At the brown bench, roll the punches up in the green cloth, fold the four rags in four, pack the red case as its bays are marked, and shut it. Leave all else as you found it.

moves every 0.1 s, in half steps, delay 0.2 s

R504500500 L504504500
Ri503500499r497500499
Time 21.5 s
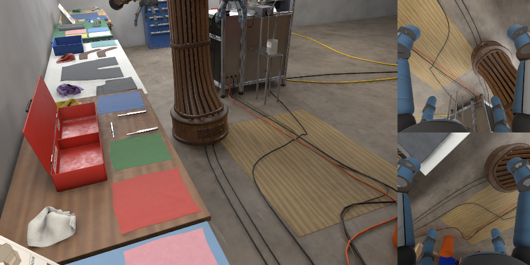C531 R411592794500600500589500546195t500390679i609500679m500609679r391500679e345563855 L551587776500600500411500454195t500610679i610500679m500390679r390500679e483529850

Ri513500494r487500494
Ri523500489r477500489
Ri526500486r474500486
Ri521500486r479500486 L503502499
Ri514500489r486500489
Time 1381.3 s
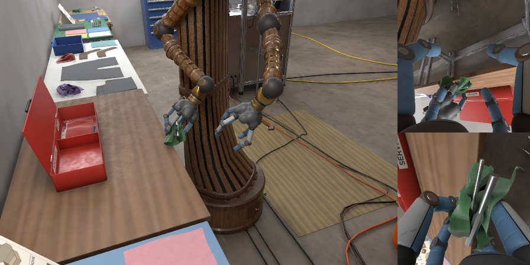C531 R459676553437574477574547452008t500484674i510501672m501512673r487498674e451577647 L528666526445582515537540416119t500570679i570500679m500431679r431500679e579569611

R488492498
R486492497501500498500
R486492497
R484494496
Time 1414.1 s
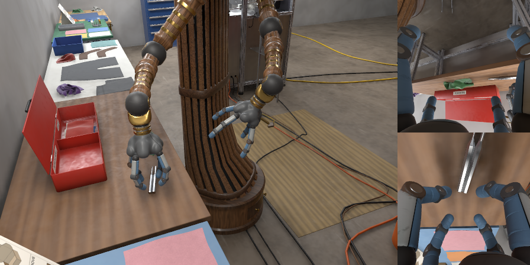C531 R451669458507598480589485457069t500455679i545500679m500544678r456500679e447587576 L527663521443582507548540422195t500609679i610500679m500390679r390500679e583573615

hold
R499496504
hold
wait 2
R492484540506492502500
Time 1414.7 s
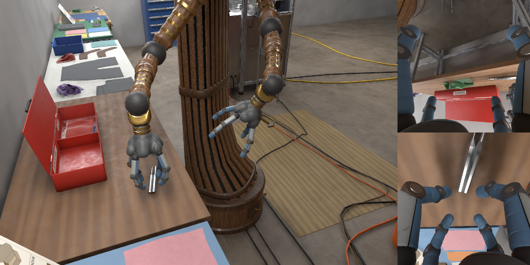C531 R450669458507598480589485457069t500455679i545500679m500544679r456500679e447587576 L527663521443582507548540422195t500609679i610500679m500390679r390500679e583573615

R482472577511484506500
R476466593512482507500
R480468595513480505500
R478468592513480505500
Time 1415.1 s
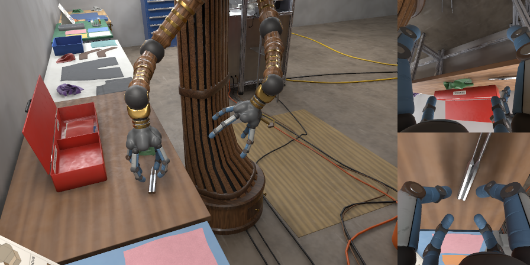C531 R448666468505599485592490463069t500455679i545500679m500544679r456500679e445586582 L527663521443582507548540422195t500609679i610500679m500390679r390500679e583573615

R479468590515480506500
R478468592515480506500e476478547
R480472593513480505500
R481482597509478504500
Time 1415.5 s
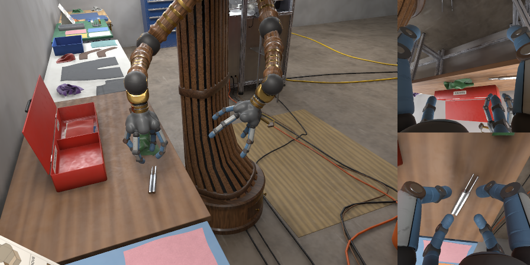C531 R444659488502600494597497476069t500455679i545500679m500544679r456500679e439582595 L527663521443582507548540422195t500609679i610500679m500390679r390500679e582573615

R480492599506478500500
R479498601503478499500
R481500602503476499500e502478586
R481500602503476499500e527498589
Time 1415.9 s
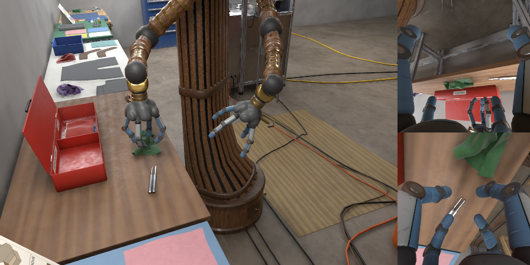C531 R440656508500600499600500492069t500455679i545500679m500544679r456500679e436577611 L527663521443582507548540422195t500609679i610500679m500390679r390500679e583573615

R482498600503478499500e535504588
R483500598500478500500e542506586
R483500592500478500500e535494577
R491498559e516490542
